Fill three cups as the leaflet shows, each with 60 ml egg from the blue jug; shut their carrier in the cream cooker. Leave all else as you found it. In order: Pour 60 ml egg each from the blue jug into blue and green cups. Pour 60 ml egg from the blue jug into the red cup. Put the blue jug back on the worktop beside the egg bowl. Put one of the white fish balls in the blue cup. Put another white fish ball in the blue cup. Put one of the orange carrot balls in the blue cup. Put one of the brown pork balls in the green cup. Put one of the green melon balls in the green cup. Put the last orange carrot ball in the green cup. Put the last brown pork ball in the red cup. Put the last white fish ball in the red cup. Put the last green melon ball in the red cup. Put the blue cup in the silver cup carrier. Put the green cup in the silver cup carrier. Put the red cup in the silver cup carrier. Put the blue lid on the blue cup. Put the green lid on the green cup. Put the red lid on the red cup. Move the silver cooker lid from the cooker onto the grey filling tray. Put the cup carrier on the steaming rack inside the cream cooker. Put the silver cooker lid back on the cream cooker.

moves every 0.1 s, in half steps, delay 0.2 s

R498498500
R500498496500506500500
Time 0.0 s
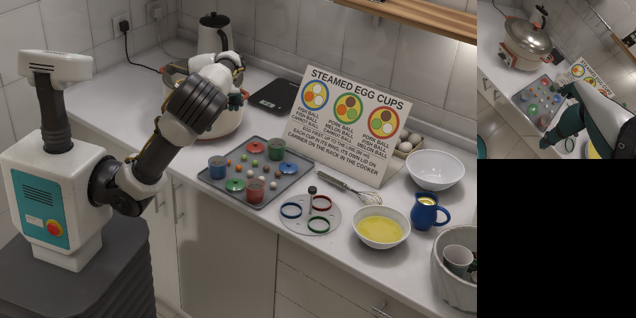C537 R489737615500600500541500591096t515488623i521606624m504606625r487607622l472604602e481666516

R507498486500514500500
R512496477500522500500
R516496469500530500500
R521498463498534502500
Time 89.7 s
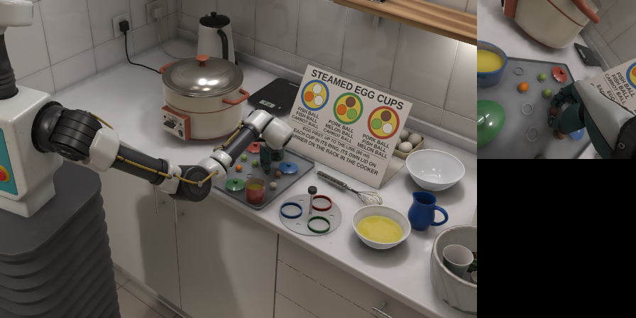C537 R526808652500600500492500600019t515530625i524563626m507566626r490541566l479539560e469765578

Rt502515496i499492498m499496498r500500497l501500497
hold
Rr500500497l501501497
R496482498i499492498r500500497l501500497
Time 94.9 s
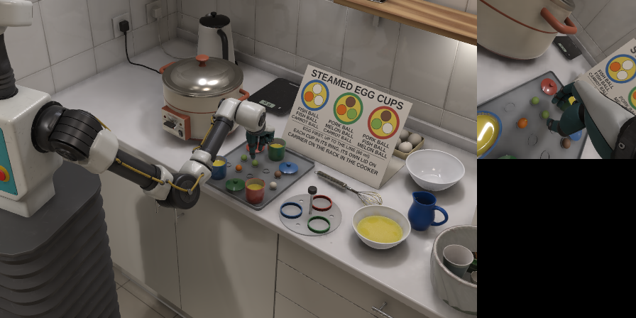C537 R517798659500600499531501595032t515524625i523571625m506570625r490540566l478539560e461773579

R496528498
R496512498
hold
R498496500
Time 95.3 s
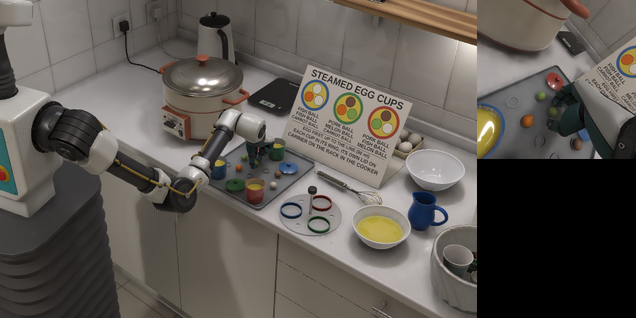C537 R517807659500600500531500595032t515524625i523571625m506570625r490540566l478539560e459775578

R498496500
Rt500506500i500495500m500494500
Ri500489500m500490500
Rt500505500m500495500
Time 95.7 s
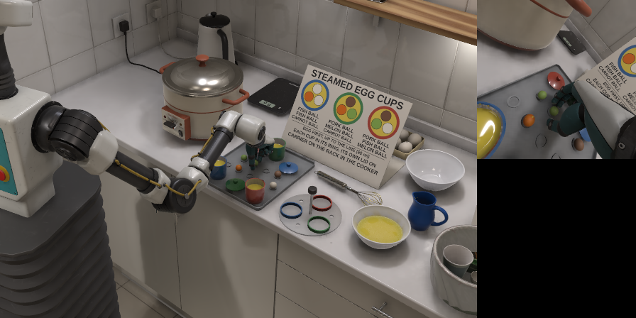C537 R517808659500600500531500595032t515524625i523571625m506570625r490540566l478539560e459775578

Rt500505500i500495500m500495500
Rt500504500i501500500
Rt500503499i500498499m500498499l501500499
Rt501507497i499495498m500496497r500500498l501501498
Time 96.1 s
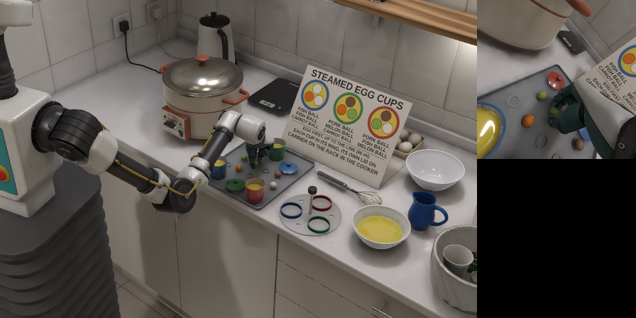C537 R517808659500600500531500595017t515530625i523561626m506562626r490540566l478539560e459775578

Rt501509497i499494498m500495497r500500497l501500497
R496492500r500500497l501500497
R496472498t501509497i499494498m500494498r500500497
R498448500t501510497i499493498r500500497l500500497
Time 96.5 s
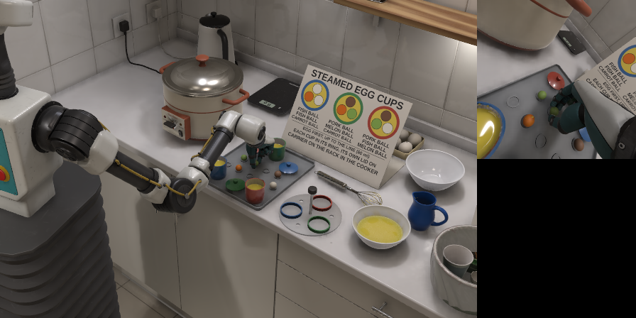C537 R517808659500600500531500595014t515532624i524561625m506562625r490540565l479539558e459775578

R502424502t501511497r500500497
R509414509t501512497r500500497l500500498
R530428526i498493498m500494498r500500497l500501498
R553452544
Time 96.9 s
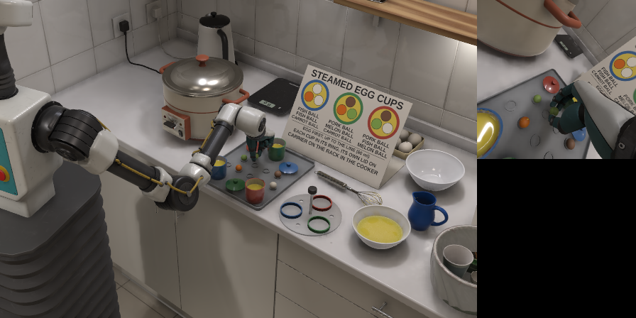C537 R517799659500600500531500595013t515532624i524560625m506560625r491540561l479539554e461773578

R561480552t502513496i498492498r499501498l500501498
R559498548500498498500t502515495m500493497
R538516531i499492497r500501499l500501499
R517526513t502514496r500502499
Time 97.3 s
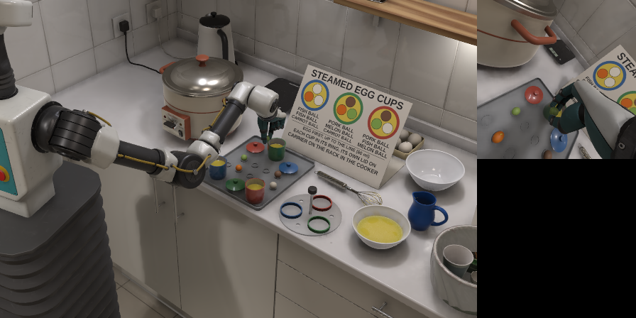C537 R527789667499600500531500595013t515532624i523560625m506560625r490540558l479540552e465761593

R502522502t502513496m499494497l500501499
hold
Ri499493498r500502499
Rt502514496
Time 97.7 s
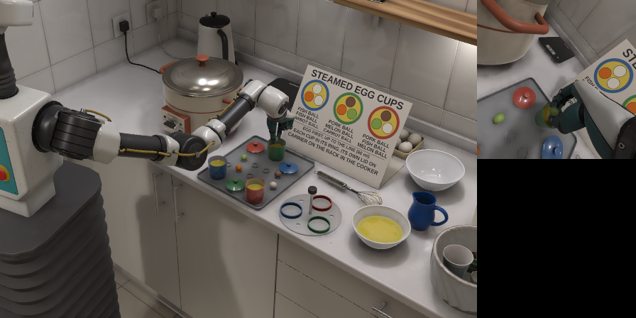C537 R533793672500600500530500595013t515532624i524559625m506560625r490542556l478541551e466754599

Rt501510497i499495498m500496498r500501500
Rt500504499i499498499m500498499r500499500
Rt500499500i500501500m500501500
Rt500497500i500503500m500503500r500499500
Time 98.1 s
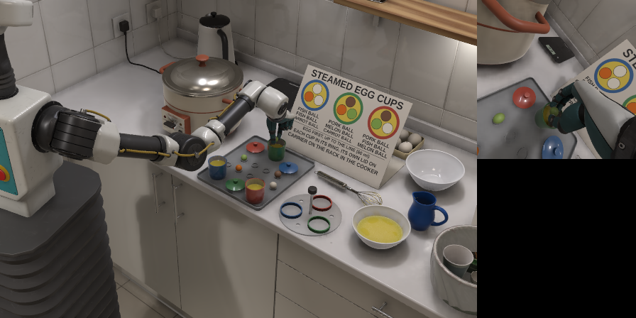C537 R533793672500600500530500595013t515532624i524560625m506560625r490543556l478542550e465755599

Rt500495500i500504500m500505500
Rt500492500i500509500m500509500r500500503l500500503
Rt500495500m500507500r500499504l500499503
Rr500498507l501498505
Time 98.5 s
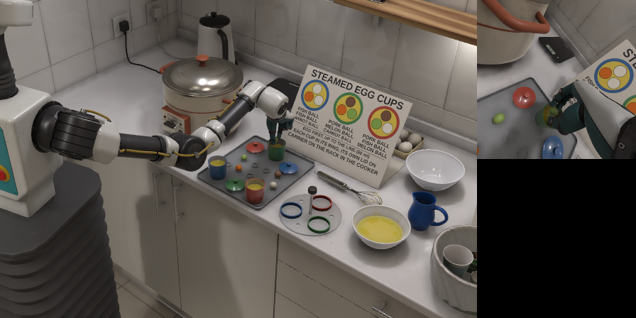C537 R533793672500600500530500595020t515529624i524563625m506563625r490542556l478542550e465755599

R496494498l500499503
R488480493r500499504l501498503
R479466487l501499503
R458472473r500500502
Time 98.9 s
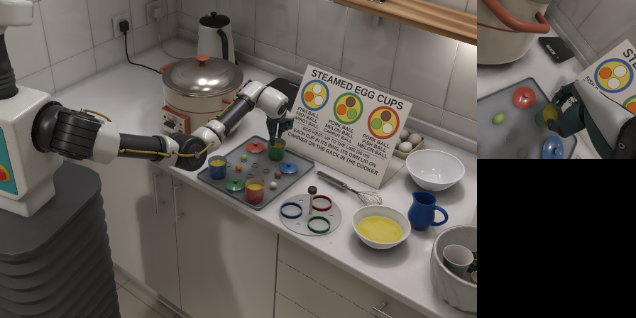C537 R533793672500600500530500595032t515524624i524570625m506570625r490540563l478540556e465755599

R437486460
R419496448l500500501
R412496444498502502500l500500501
R414502446
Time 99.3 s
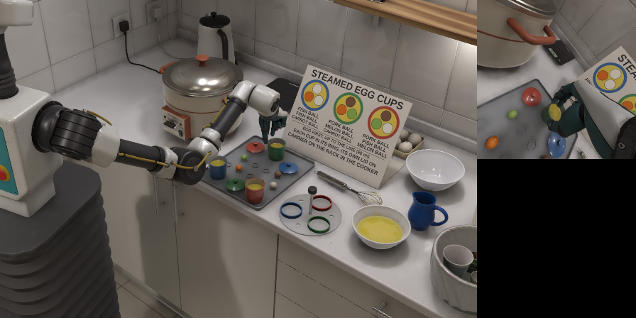C537 R525789667501600500530499595032t515524624i524571625m506570625r490540565l479539558e464764590

R419508450
R440520464
R469532482
R488528495
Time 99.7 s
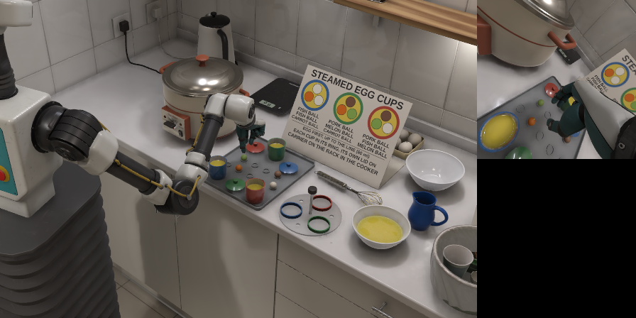C537 R508790656501600500531500595032t515524624i524571625m506570625r490540566l479539559e460775573

hold
R498498500
hold
hold
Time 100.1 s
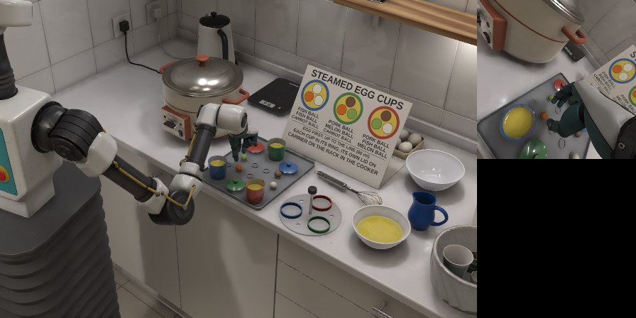C537 R504795653500600499531501595032t515524624i524571625m506570625r490540566l479539559e458778569

R498508498
R498524498
R498538498
R498546498502498498500
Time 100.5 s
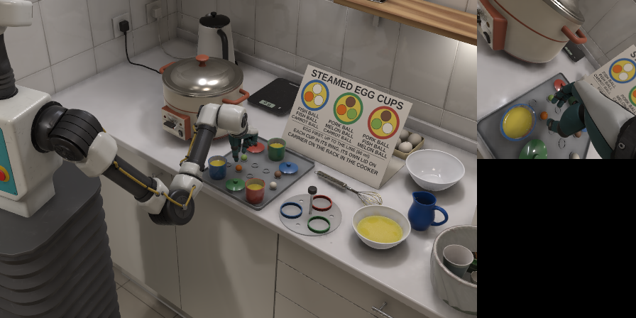C537 R504796653500600499531501595032t515524624i524571625m506570625r490540566l479539559e458778568

R496542498
R496532500
R498518500
R498504500
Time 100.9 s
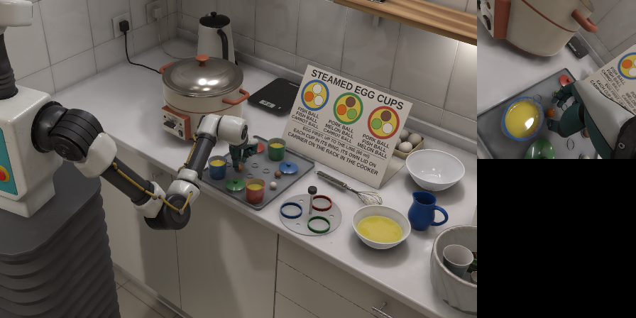C537 R504805653500600500530500595032t515524624i524571625m506570625r490540566l479539559e455780566

hold
hold
Rt500507500i500492500m501493500
Rt500502500i500499500m501500500
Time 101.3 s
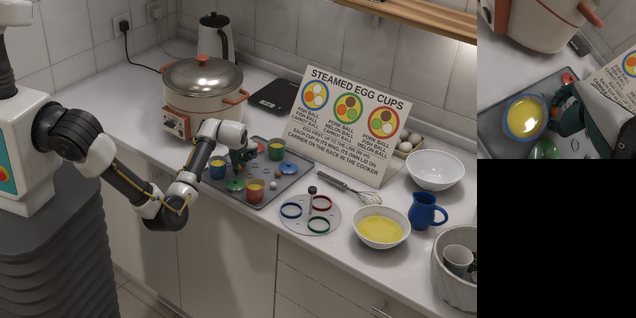C537 R504808653500600500530500595032t515524624i524571625m506570625r490540566l479539559e454781566

Ri500499500m500500501
Rt500503500i500495500m500496500
Ri500495500m500495500
Ri500495500m500495500
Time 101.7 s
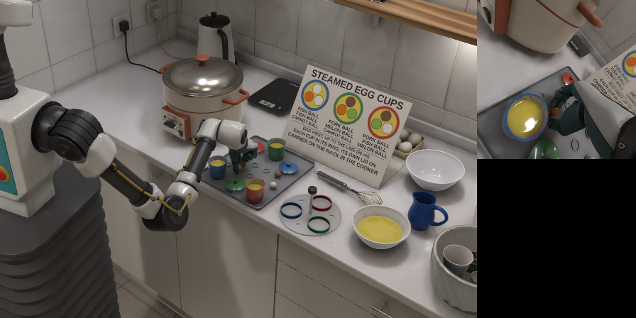C537 R504808653500600500530500595027t515526624i524568625m507569625r490540566l479539559e454781566

Rt500504500i500497500m500495500
hold
Rt500499500i499499500m500499500
Rt500506498i499496498m500497498r500500499l500500499
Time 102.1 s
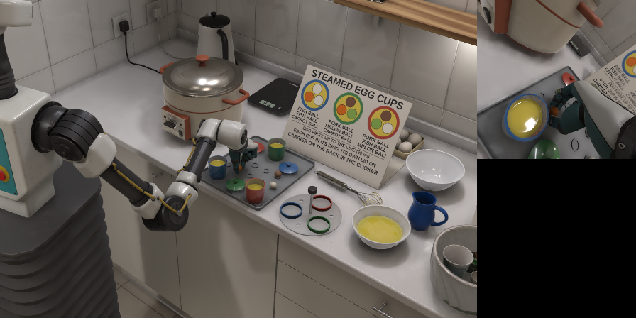C537 R504808653500600500530500595017t515530624i524562626m506562625r490540566l479539559e454781566

Rt501513496i499493498m499494497r500500497l500500498
Rt502517495i499492498m499493497l501500497
R496490500t502515495r500500497
R498468500t501511497r500500497l501501497
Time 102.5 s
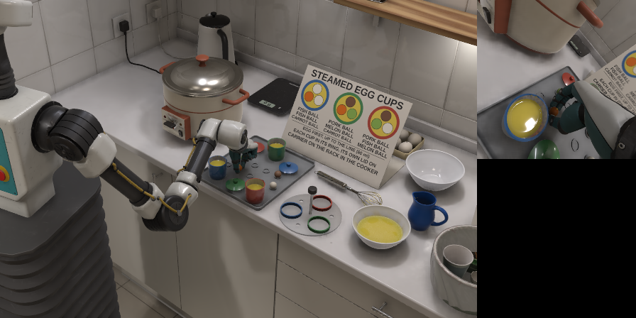C537 R504808653501600500530499595014t515532624i524561625m506561625r490540564l479539558e454781566

R500442500500502500500t501509498i498494498m500494498
R500418502r500500497l500500498
R504416504500506500500t501509497m500495498l500500498
R515434509500516500500t501509497i500495498m500496498r499501497l500500498
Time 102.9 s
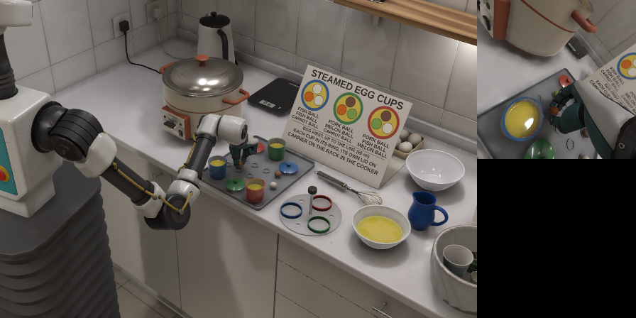C537 R504802653501600500531499595013t515533624i524560626m506560625r491540561l480540555e456780567

R523458514500526500500t500508498m500497499l500501498
R529482518498532500500
R533494520498534500500t500509498r500501499l500501499
R535496520500536500500t501511497m500495498
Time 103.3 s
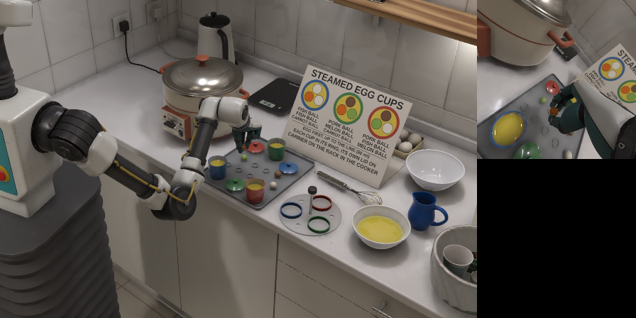C537 R507789655500600501541499591013t515532624i524560625m506560625r490540558l479540552e459776573

R537496519500538500500t501512496i498495498r500502499l500501499
R537496519500538498500t501512496i498494498
R535496518500536498500t501513496i498493498m500493497
R533496520500536498500t501513496i499492498
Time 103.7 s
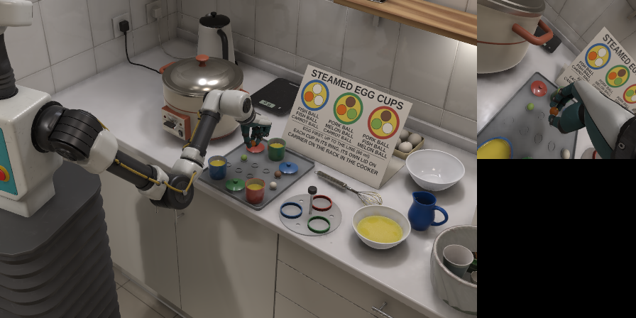C537 R515788659499600500564501577013t515532624i524560625m506560625r490542556l478541551e457774583

R535496520500536498500t501514496
R535496518498536498500t501513496
R535494518500536500500
R535494518500536500500t501511497i498493498m500494498
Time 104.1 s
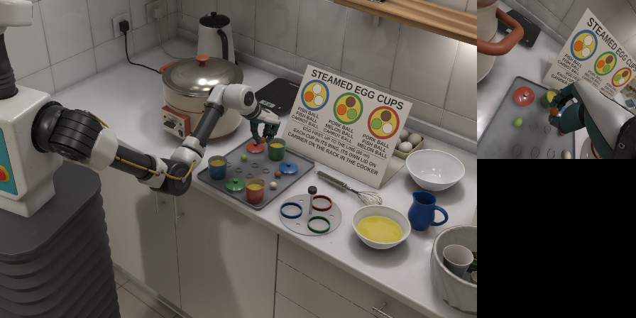C537 R524788664500600500582500557012t515533624i524560625m506560625r490543556l478542551e455770594

R533496518500536498500
R527500516500532498500t501510497i499494498m500495498
R521508513500524498500t501509497i499495498
R514522507500514498500t500507499i499496499m500497499
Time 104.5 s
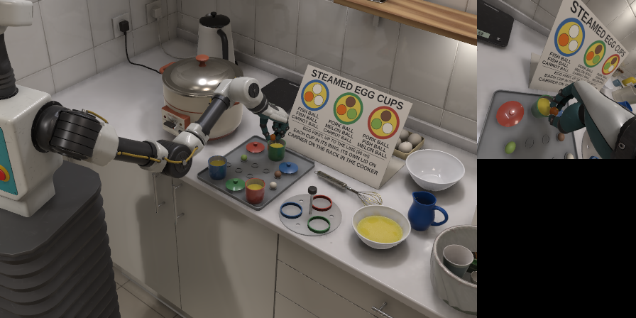C537 R532788668499600500594501533013t515532624i524560626m506560625r490543556l478542551e455762604

R506530502500508498500t500506499i499497499l500500501
R500518498r500500501
Rt500505498m500498499
Ri500497499r500499502l501499502
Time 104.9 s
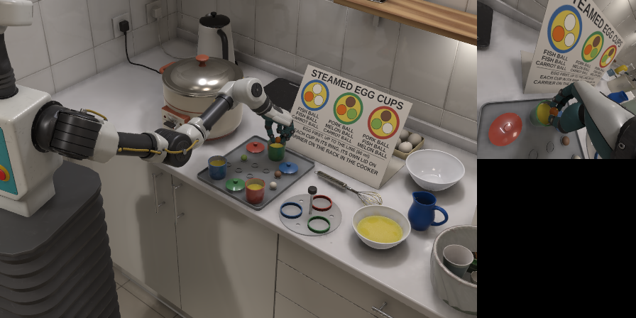C537 R535793670499600500598501521013t515532625i524560626m506560625r490543556l478542551e455758608

Ri500498499r500499502
Rt500503500i500499500m500499500r500500501
Rt500501500i499500500r500501499l500501499
Rt500498500i499501500m500501500
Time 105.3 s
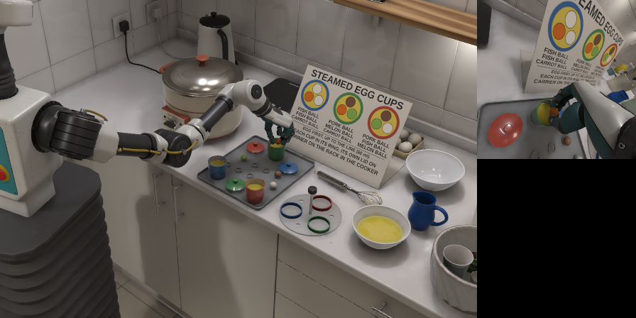C537 R535794670500600500598500521014t515531624i524560625m506560625r490542558l479541553e455758608

Rt500496500i500503500m500503500
Rt500494500i500508500m500508500
Rt500493500i500509500m500509500r500498503l500498504
Rt501496500r500499503l500499503
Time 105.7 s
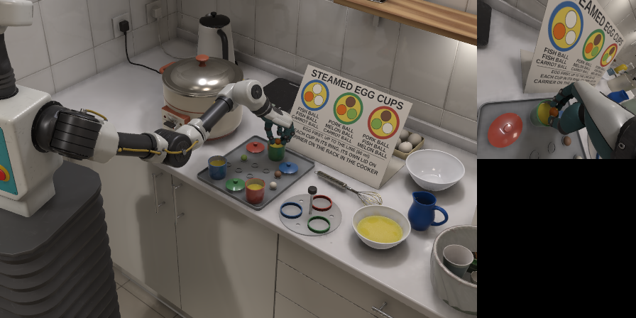C537 R535794670500600500598500521018t514529624i524562626m506562626r490543558l478542552e455758608

Rl500500503
Rr500500502l500500503
Rl500500502
R496492498r500500502l500500502
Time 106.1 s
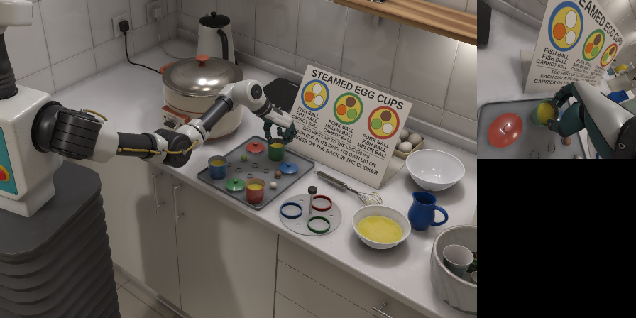C537 R535794670500600500598500521033t515523624i524570626m506571626r490541560l478540555e455758608

R496476496500504500500r500500502
R497464488500510500500
R498470478500518500500r500500502
R496488470500526500500l501499501
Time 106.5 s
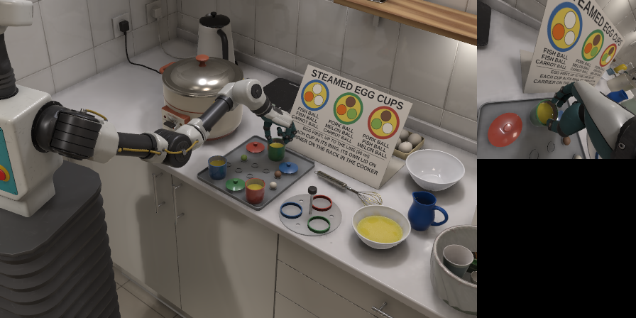C537 R535792669500600500598500520033t515523624i524571626m506571626r490541563l478540558e455758608

R494496464500532500500r500499502l501499502
R495496460498536500500l501499501
R495496460498536500500
R495496460500536500500
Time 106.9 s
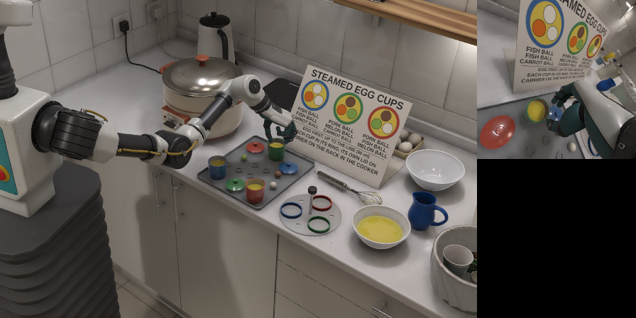C537 R535789664500600500600500502033t515523624i524571626m506571626r490541565l479540559e455759607

R495496458500536500500
R495496458498536500500
R495496460498536500500
R495498462500534500500
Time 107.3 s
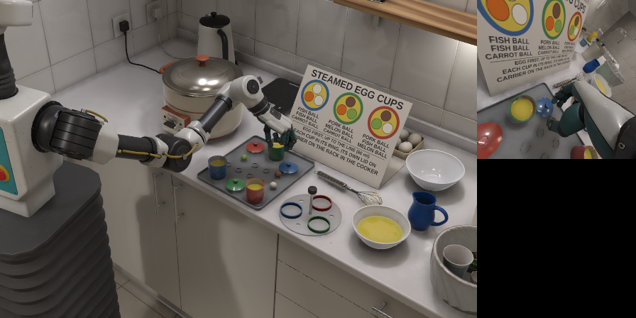C537 R535789655500600500597500475033t515523624i524571626m506571626r490540566l479539559e455761606

R494502466500530500500
R496510474500524500500
R497522482500514500500
R497528490498506500500
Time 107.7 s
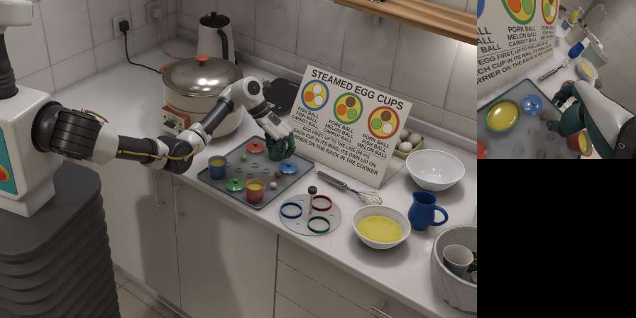C537 R534789647500600500588500452033t515523624i524571626m506571626r490540566l479539559e456761604

R496518496
hold
hold
R498512500502500500500
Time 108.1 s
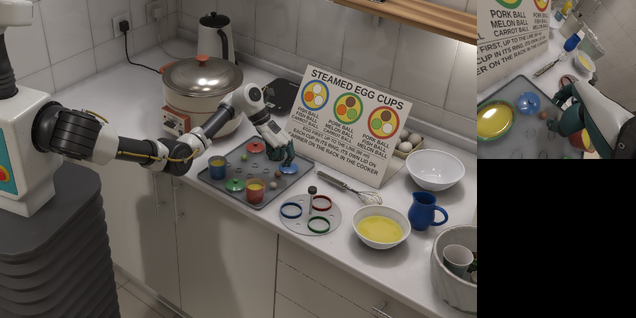C537 R534795645500600499584500446033t515523624i524571626m506571626r490540566l479539559e456762604

R498528500
R496542500
R496546500
R496540500
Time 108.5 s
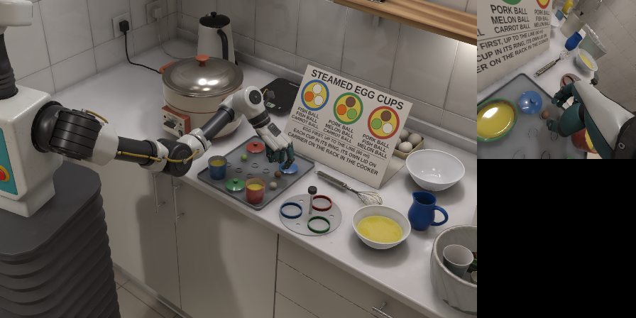C537 R534798645500600500584500446033t515523624i524571626m506571626r490540566l479539559e455763603

R496526500
R496512500
hold
hold
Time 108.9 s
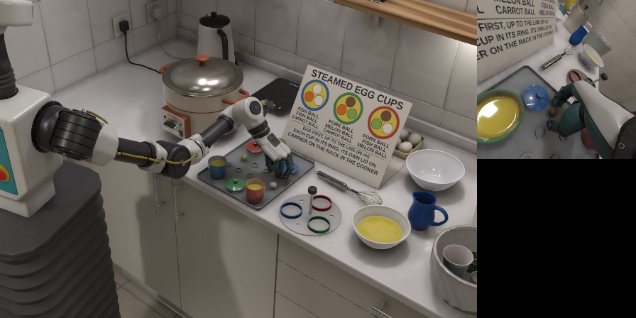C537 R534807645500600500584500446033t515523624i524571626m506571626r490540566l479539559e454764603

hold
Rt500511500i500489500m500494500
hold
Rt500505500i500493500m500494500
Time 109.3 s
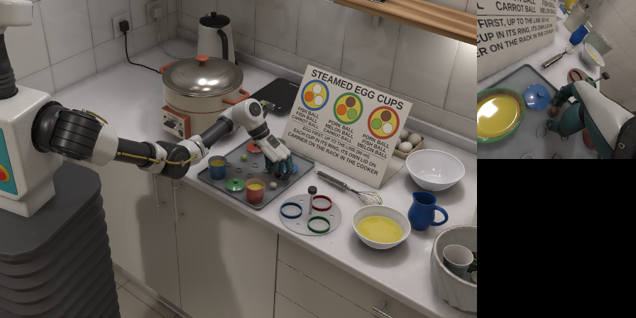C537 R534808645500600500584500446033t515523624i524571626m506571626r490540566l479539559e454764603

Rt500501500m500494500
Rt500504499i499496499m500498499
Rt501512497i499494498m500497498r500500498l500500498
Rt501513496i499494498m500497498r500500497
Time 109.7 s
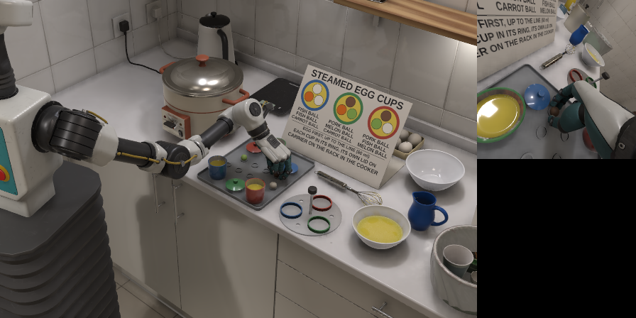C537 R534808645500600500584500446018t515530625i524562626m506563626r490540566l479539559e454764603

Ri499493498m500495498r500500497l501500497
R498482498r500500497
R498460498t501511497i499492498r500500497l501501498
R496434498r500500497l500500498
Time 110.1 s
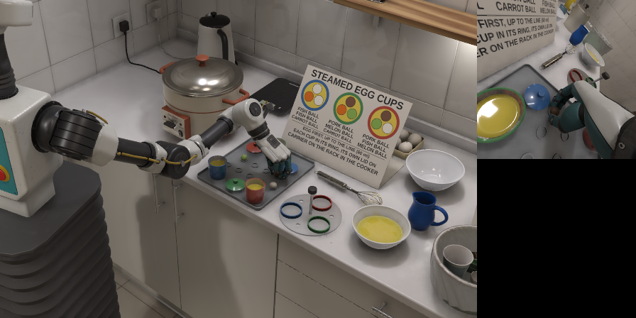C537 R534808645500600500584500446014t515533624i524561626m506563625r490540563l479539557e454764603

R494414496500498500500
R491418487500490500500t502511497i499494498r500500497l500500498
R484440475500480500500
R474468466500472500500t502512496r499501498l500501498
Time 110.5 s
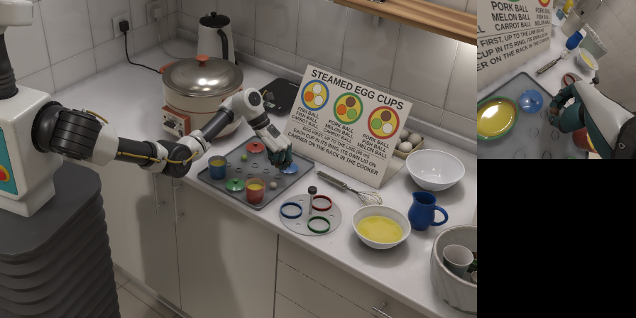C537 R534796645500600500584500446014t515532624i524560626m506563625r491540560l479539555e455763603

R471486460500466500500t502513496i498493497m500495498
R471494458500464500500l500501499
R469496458500464500500t502511497i499493498r500501499l500501499
R469496458500464500500
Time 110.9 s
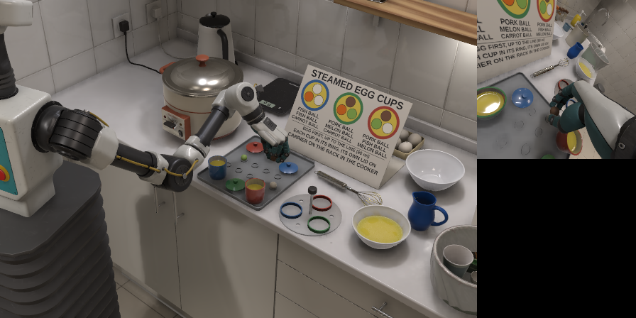C537 R530788638500600500593500464014t515533624i524560626m506563625r490541557l479540552e456771592

R469496458500464500500t501512496i499492498r500502499l500501499
R469496458500464500500t501514496m500494498
R469496460500464500500t501512497i498493498m500495499
R473498462500466500500t502513496m500495498
